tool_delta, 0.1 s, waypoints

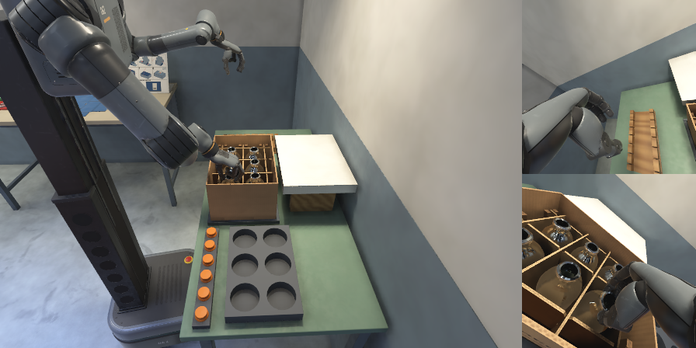R -113 659 837, 0 100 1, 100 0 5, 31, tips 16 22 123, 26 69 125, 6 70 124, -14 43 57. L -117 379 1253, 1 100 0, -79 1 -61, 44, tips 17 -16 124, 26 -77 124, 6 -77 125, -13 -40 66. Base. Camera 832, 1 61 79, 100 -1 0

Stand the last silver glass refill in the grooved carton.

R500500502500499499486t502511498i499495498m500494498r500499500 L500500500500500501501t500500500i500500500m500499500r500500500 B500500501
